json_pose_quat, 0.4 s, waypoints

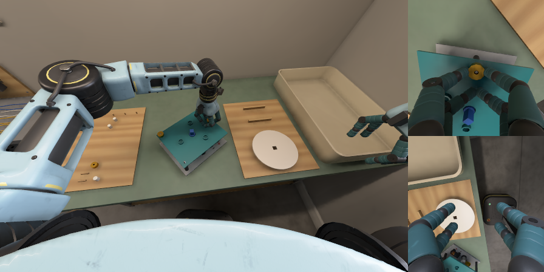R 315 -422 1038, 0 -1 -100, -100 -1 0, 63, tips 19 -40 131, 19 40 131, -19 40 131, -19 -40 131. L 494 5 895, 0 1 -100, -61 -79 -1, 19, tips 19 18 131, 19 -17 131, -19 -6 127, -19 7 127. Base. Camera 123 1 1350, 55 3 -84, 4 -100 0
{"right": {"position": [0.315, -0.422, 1.038], "rotation": [0.002, 0.711, -0.703, 0.003], "gripper": 0.063, "thumb": [0.019, -0.040, 0.131], "index": [0.019, 0.040, 0.131], "middle": [-0.019, 0.040, 0.131], "ring": [-0.019, -0.040, 0.131]}, "left": {"position": [0.494, 0.005, 0.895], "rotation": [0.003, -0.947, 0.320, 0.000], "gripper": 0.019, "thumb": [0.019, 0.018, 0.131], "index": [0.019, -0.017, 0.131], "middle": [-0.019, -0.006, 0.127], "ring": [-0.019, 0.007, 0.127]}, "base": [0.000, 0.000, 0.000]}

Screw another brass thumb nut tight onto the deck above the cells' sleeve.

{"right": {"gripper": 0.064, "thumb": [0.019, -0.041, 0.131], "middle": [-0.019, 0.041, 0.131]}, "left": {"position": [0.512, 0.012, 0.895], "rotation": [0.002, -0.645, 0.764, 0.001], "gripper": 0.004, "thumb": [0.019, 0.009, 0.127], "index": [0.019, -0.003, 0.125], "middle": [-0.019, -0.002, 0.125], "ring": [-0.019, 0.004, 0.125]}}
